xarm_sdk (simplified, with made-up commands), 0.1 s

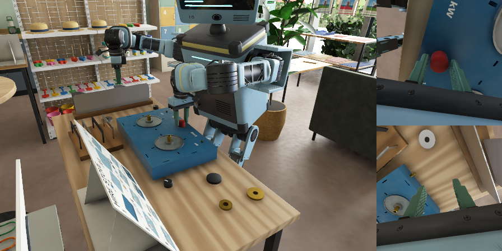R 344 -402 215, 1 0 -100, -56 -83 -1, 50. L 277 -15 87, 1 1 -100, 99 -15 1, 41. Base. Camera 1009 751 614, -63 -62 -46, -70 71 0
right.set_servo_cartesian([344.2, -401.6, 215.0, -179.5, -0.3, -33.9])
right.set_gripper_position(387)
left.set_servo_cartesian([276.7, -14.6, 86.8, 179.5, -0.5, 81.3])
left.set_gripper_position(314)
base.move(0.0, 0.0, 0.0)

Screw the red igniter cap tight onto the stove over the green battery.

right.set_servo_cartesian([344.3, -401.6, 215.1, -179.5, -0.3, -33.9])
left.set_servo_cartesian([276.6, -14.6, 86.9, 179.5, -0.5, 97.8])
base.move(-0.1, 0.0, 0.0)
